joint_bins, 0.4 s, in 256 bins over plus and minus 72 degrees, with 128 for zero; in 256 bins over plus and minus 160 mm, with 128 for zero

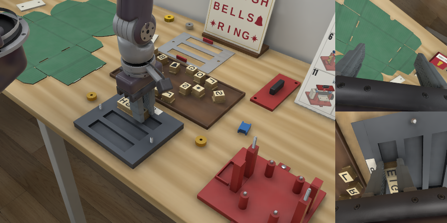R joints 27 43 49 95 -2 -9 -91, 310 -313 836, 3 -1 -100, -91 41 -4, 23. L joints 1 27 21 97 0 35 -1, 458 198 1052, 0 0 -100, 0 100 0, 94. Torso joints 832. Base. Camera -277 -563 1396, 71 23 -66, 30 -95 -1

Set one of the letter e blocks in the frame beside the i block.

128 131 126 126 126 132 131 0 128 128 128 128 128 128 128 255 128 128 128 128
